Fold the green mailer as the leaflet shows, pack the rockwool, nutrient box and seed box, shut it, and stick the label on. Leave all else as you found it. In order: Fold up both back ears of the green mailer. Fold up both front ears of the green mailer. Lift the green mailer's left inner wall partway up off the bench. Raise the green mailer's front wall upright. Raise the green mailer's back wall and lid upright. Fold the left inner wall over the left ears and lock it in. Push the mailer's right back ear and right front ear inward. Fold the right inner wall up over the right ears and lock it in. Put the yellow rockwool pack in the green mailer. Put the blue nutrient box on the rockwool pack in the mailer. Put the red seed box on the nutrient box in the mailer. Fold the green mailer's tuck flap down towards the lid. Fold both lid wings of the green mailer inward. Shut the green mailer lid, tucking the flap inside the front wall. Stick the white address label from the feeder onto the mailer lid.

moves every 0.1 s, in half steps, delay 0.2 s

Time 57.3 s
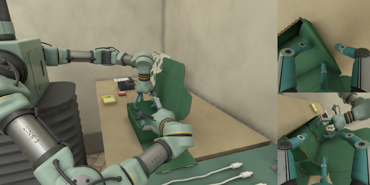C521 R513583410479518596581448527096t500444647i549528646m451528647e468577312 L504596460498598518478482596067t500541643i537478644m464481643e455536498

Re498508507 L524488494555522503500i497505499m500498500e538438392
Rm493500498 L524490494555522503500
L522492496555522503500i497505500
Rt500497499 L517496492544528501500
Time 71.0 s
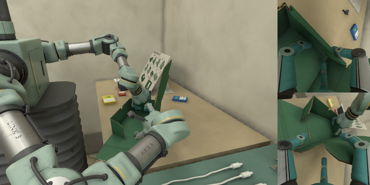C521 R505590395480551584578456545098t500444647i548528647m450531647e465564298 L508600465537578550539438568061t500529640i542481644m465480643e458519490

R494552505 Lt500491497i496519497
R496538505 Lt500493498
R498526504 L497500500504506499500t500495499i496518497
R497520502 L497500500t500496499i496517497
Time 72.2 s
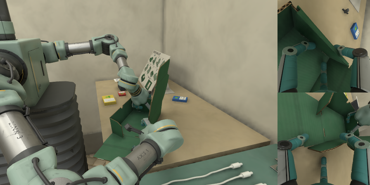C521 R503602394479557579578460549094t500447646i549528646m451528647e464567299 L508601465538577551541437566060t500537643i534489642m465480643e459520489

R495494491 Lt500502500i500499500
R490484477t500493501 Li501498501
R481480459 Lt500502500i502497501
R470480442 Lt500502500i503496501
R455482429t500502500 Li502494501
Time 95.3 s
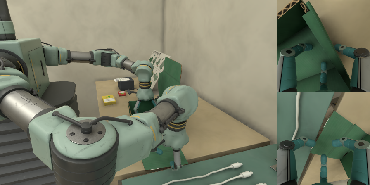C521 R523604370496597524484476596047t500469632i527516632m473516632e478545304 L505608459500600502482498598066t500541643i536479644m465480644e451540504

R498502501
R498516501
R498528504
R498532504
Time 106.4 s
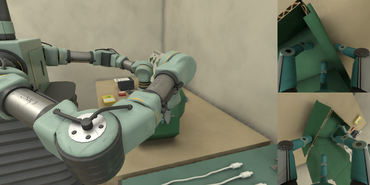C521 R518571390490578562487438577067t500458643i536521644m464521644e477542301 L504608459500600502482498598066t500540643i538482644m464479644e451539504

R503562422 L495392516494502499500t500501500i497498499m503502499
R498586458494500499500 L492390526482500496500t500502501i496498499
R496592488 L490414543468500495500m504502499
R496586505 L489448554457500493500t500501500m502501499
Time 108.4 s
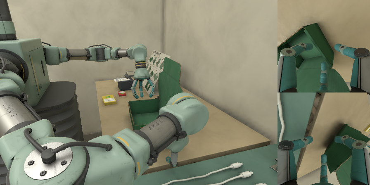C521 R519594372490581558487441580066t500459644i536521644m464521644e469548294 L502587471505595469484531594067t500541643i536480644m464479643e437536523

hold
L497506500
L496514498
L496522498
L496522498
L497520500
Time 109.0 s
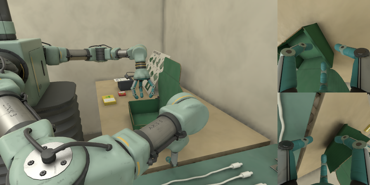C521 R519594372491581558487441580066t500459644i536521644m464521644e469548294 L502589471505595469484531594067t500541643i536480644m464479643e437537523

R498498504 L496520501
R497506515
R496514528500498500500
R494520538 L498518501m501502501
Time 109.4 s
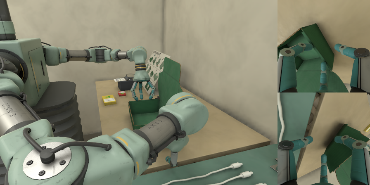C521 R519594372491581558487441580066t500459644i536521644m464521644e469549294 L502590471506595469484532593067t500541643i536478643m464478643e437538523

R492518539
R493510536 Li499502501
R493500533
R493482536 Li498503501m500503501
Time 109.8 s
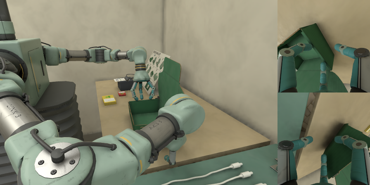C521 R518597377490581558486441580066t500459644i536521644m464521644e471551298 L502590471506595468484533593068t500541643i537478643m464478643e437538523

R491468540503500500500
R490458549 Li498503502m500503502
R491458553506500501500 Lm500503502
R490460559 Li497503502
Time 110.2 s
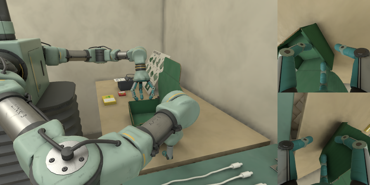C521 R517595383490580559487441579066t500459644i536521644m464521644e473551300 L502590471506595468485533593068t500541643i537478643m465478643e437538523

R488468563506500501500 Lm500503501
R487474568
R486482574506500501500 Li497503501m499503501
R486490577506500501500 Li497504501
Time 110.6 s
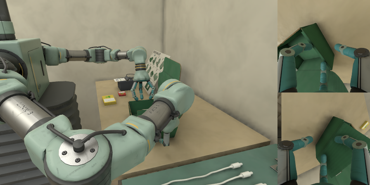C521 R516589393490579561487439578066t500459644i536521644m465520643e477551305 L502590471506594468485533593067t500541643i537479643m465479644e437538523

R486500574506500501500m499501500 Lm499504501
R488514560506498501500
R490526543500498500500
R492532526483500498500 Li496504501
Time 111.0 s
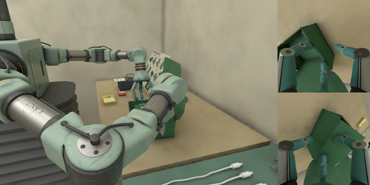C521 R514587405490577563487436576066t500459644i536520643m465520643e480554312 L502590471506594468485533593067t500541643i537479643m464479644e437538523

R495528516465500494500
R499522511450500491500
R499520508439500489500i501499500
R500518503433500489500
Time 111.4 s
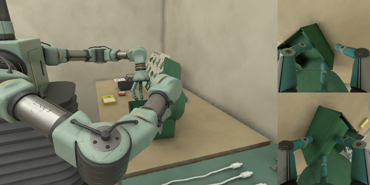C521 R513592410490583555486444582067t500459644i535522643m464521643e484552319 L502590471506594468485533593067t500541643i536479644m464479644e437538523

R500514500429500487500
R502512496426500486500i501498500
R501508494429500487500
R502506493450502491500 Lm500503500
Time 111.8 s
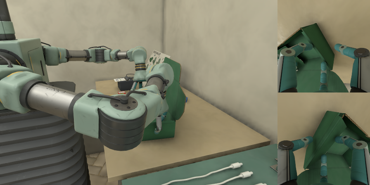C521 R513595409496598520483479596068t500459644i536523643m464522643e492540334 L502590471506594468485533593067t500541643i536479644m464479644e437538523

R502502493472500494500i500495501m500497501
Ri500495500 L497520500506498501500
Ri499494500m500496500 Lm500504500
hold
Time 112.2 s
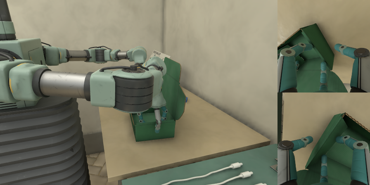C521 R513596408501600493483507598069t500459644i537523644m464522644e495533345 L502590471505594467485533593067t500541643i536478644m464479643e437538523

hold
Ri499495499 Lm500504500
Ri498495499 Lm500505500
R504498502490496497500m501498499
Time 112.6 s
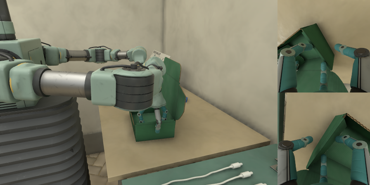C521 R513596408502600492483508598068t500459644i537522644m464521644e495533345 L502590471505595468484533593067t500541643i536479643m464479643e437538523

R511494507474490492500i498495499
R518492514457484488500 Li497505500
R521490517448482485500i498495499m500501500 Lm501504500
R520490520445480482500 Li497504501m501504501
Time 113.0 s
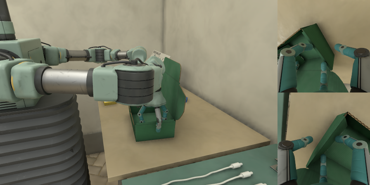C521 R515596409506598481479520596066t500459644i537521643m465519643e495529352 L502590471505595468484532593067t500541643i536480643m463479643e437538523

R519490518445480482500i497495500
R519492518445480482500i497496500 Lm501504501
R521494517445480482500
R512498516458474485500
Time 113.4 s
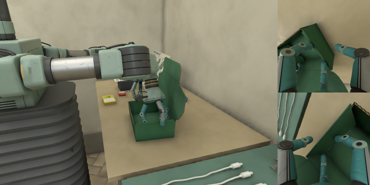C521 R518594411518586452473551582066t500459644i536519643m465520643e493522374 L502590471506595468484533593067t500541643i536479643m464479643e437538523

R498502514475464491500
R492508509492462499500i499498500
R490516503498470501500i499499500
R494522499501480502500i501501500 Lm501505500
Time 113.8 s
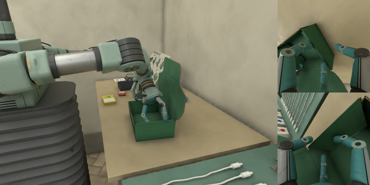C521 R519594414533574441464567565064t500459644i534517643m465520643e490520386 L502590471506594468484533593067t500541643i536479643m464479644e437538523

R497526500501486502500i501502501
R500526500501488502500i503503502
R502528499501490502500i504504502 Lm502505500
R502528496t500504500i505504502 Li497505501
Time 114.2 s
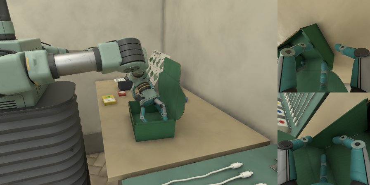C521 R519596415539574445458568560065t500455644i532517642m465520643e490521385 L502590471506595468484533593067t500541643i536479643m464479644e437538523

R502526496502494503500t500507500i506504502
R504516492502498503500t500510500i507504502
R504504492504504502500t500512500i508504502 Li498506501
R501498489501506492500t500514499 Lm503505500
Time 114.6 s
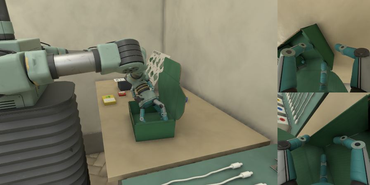C521 R519597416541572445457569558069t500451644i532519643m465520643e490522386 L502590471506595468484533593067t500541643i535479643m463479644e437538523

R499494488497504477500t500513499i508503502 Lm503505500
R493496488495494474500t500512498i508501501m500501500
R492498486497482480500
R492500483499472488500i507498501
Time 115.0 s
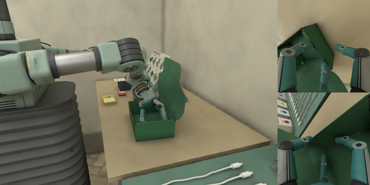C521 R519595415547567443466574558064t500463643i535524644m465520643e489520388 L502590471506594468484533593066t500541643i536479644m465480643e437538523

R494502479499466496500t500496501
R496504478499466496500t500493501i508497501 Li497506500
R497504480499468498500t500493501i510493502
R496504482499474498500i511493502 Li498509500m501503500
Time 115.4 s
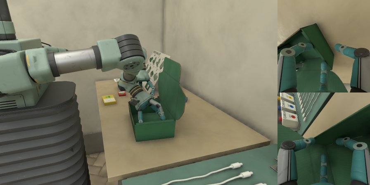C521 R518595414560563451461577551064t500463643i533526643m465521643e490518385 L502590471506594468484533593066t500541643i535476644m465481644e437538523

R497502487500482500500i511492502 Li498510500m500501500
Li497511500
Ri507495500 Li500505500m499497500
Ri500499500 Li502498500
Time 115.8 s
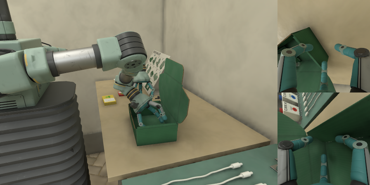C521 R519596412566563458456577546069t500459643i542518645m465521643e491516381 L502593472505595469483532593062t500541643i533483644m466483643e437539523

Ri494502499 Li503496500m499497500
Ri493503499 Li502496500
Ri494503499
hold
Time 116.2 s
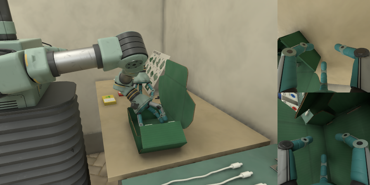C521 R518595412566563459455577546067t500459643i539519644m465521643e491516381 L502593471506595470484531594065t500541643i535481644m465480643e437539523

hold
R499500496
hold
hold
hold
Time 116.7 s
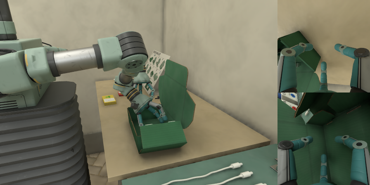C521 R519596412566563459455577546066t500459643i536521643m465521643e491516381 L502593472506595470484531594066t500541643i535480644m465480643e437539523

R493470498 L498486497
R489438499504500502500 L498474497
R486404485517506512500 L498466491
R487390464531512524500 L497466487
R494388436548518536500 L498476474500498500500
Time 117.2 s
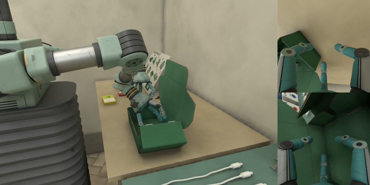C521 R518590412566564460455576546066t500459643i536521643m465521643e491510378 L502591472506595470484531594066t500541643i535480644m465480643e437537523

R500396412559522543500 L499482463
R513424383564524547500 L500490454500496500500
R523454363565526548500 L500494454500496500500
R531482347566526550500 L500496457500496500500
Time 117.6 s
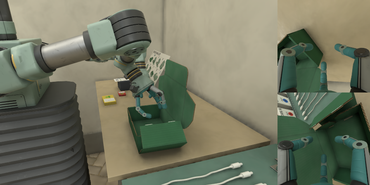C521 R516573402547584474448550569066t500459643i536521643m465521643e492503344 L502587468506595470483531594066t500541643i535480644m465480643e439536521

R533494343566526550500 L498496461500496500500
R532504349566526550500 L497494464
R528518364565524548500 L497494467
R519548404560524545500 L498496471500498500500
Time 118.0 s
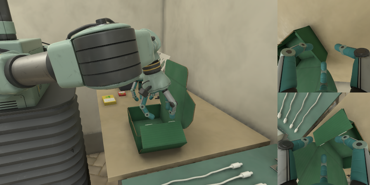C521 R520570378518598506451504587066t500459643i536521643m465521643e481516306 L502587460506595470481531593066t500541643i535480644m465480643e441537519

R511576446555522541500 L498496474
R504588482547518534500 L498498478500498500500
R500584500541516529500 L498498481500498500500
R498570504533512523500 L497502487
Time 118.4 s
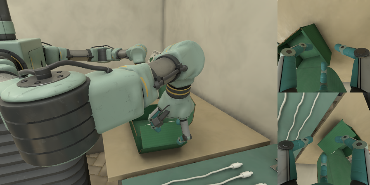C521 R523579363496592539468462587066t500459643i536521643m465521643e472529294 L502586455507595470479531593066t500541643i535480644m465480643e443537516

R495556504523510517500 L497504490
R497532502513506510500
R497514502506504505500
hold
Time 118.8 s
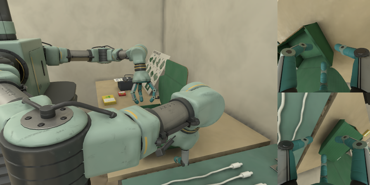C521 R523591364487582556480443580066t500459643i536521643m465521643e471536293 L502587453507595470479530593066t500541643i535480644m465480643e444538515

R497498502
Re508496507
hold
hold
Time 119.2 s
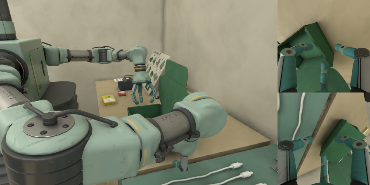C521 R523592364487581557482441579066t500459643i536521643m465521643e471537293 L502587452507595470479530593066t500541643i535480644m465480643e444538515

hold
L496506501
L493514501
L493522501
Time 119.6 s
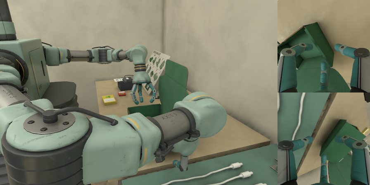C521 R523592364487581557482441579066t500459643i536521643m465521643e471536293 L502587452507595470479531593066t500541643i535480644m465480643e444538515

L494524502
L497522502
R495496504 L497520502
R488494524
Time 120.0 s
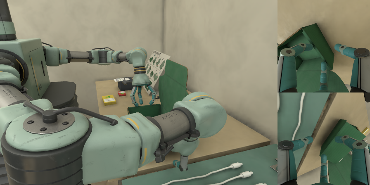C521 R523592364487581557482441579066t500459643i536521643m465521643e471536293 L502590452507595470479531593066t500541643i535479643m465479643e444540515

R483492546
R482498549
R487506538 L497518502501500502500i500502501m499502501
R491506530
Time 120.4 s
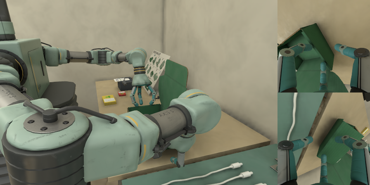C521 R521591370487581557482441579066t500459643i536521643m465521643e472536294 L502590452507595469479532592067t500541643i536478642m465478643e443540515

R492498532503500500500 Li500503502
R489490539506500501500 Li500504502m499503502
R489488544m499500501
R488490547504500502500 Li500504502m498503502
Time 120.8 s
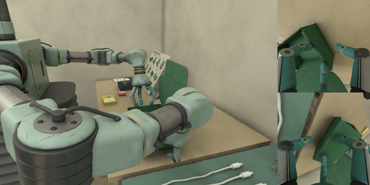C521 R520591375487580558482440578066t500459643i536521643m465521643e473537296 L502590452507595468479532592067t500541643i536478643m465478643e443541516

R488494550504500502500 Lm498504502
R488498550504500502500 L497518500i500505502
R486504551506500501500
R488510553
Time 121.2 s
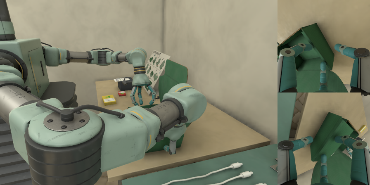C521 R518590382486579560483438577066t500459643i536521643m464521644e475539298 L502590452508595468479533592067t500541643i536478643m465478644e443541516

R486514551497500500500
R488516543467498493500 Lm497503501
R491516527433498486500
R497512515417500481500 Li500504501
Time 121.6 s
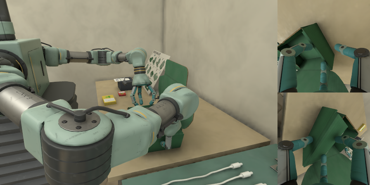C521 R516593390487580558482440578067t500459643i536521643m464521644e478540303 L502590452507595468479533592066t500541643i536479644m465479644e443541515

R501512504416502479500e560420603
R502516496421502480500m500498500 Lm497503501
R501522492425500482500i499497501m499497500 Li501504501m497503501
R501526489445500487500i499495502
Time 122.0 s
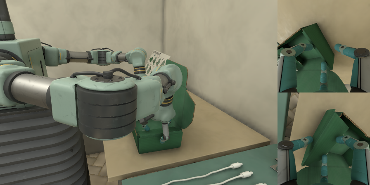C521 R516593392497598518478482596069t500459643i537525642m465524643e488527319 L502590452508594468479533592066t500541643i535479644m464479644e443541515

R503528488465502494500i498493502m500494501
R505532484i498493503m500494501
Ri498492503m500493501 Li503506500m498504500
Ri497491504m499492502
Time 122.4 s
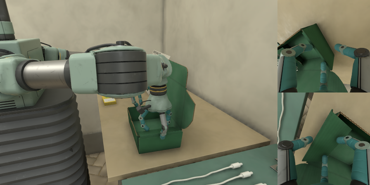C521 R516592392502600496477505597070t500459643i537525641m465525642e492520330 L501590453508594468479533592067t500541643i534478644m464478644e443541515

R504532482494502499500i497490504 Lm498505500
R500520490497502500500i497489504m499491502 Li503507501
R499510498503502500500i496489503m498490502
R498500501511502501500i497489502m498490501 Li503507501
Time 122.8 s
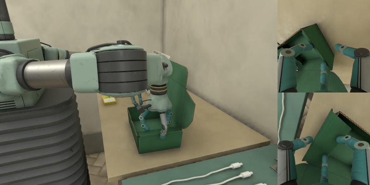C521 R516592393501600496477504597069t500459643i537524643m465524643e492520330 L502590452508594468479533592067t500541643i535478643m464479643e444541515

R500492503521502504500i497490502m498491501
R497490502526502505500i497491500
R496490505528500504500t500503500m499497500 Li502506502
R496494508520500502500i499497499m501504500 Li502505502m496503502
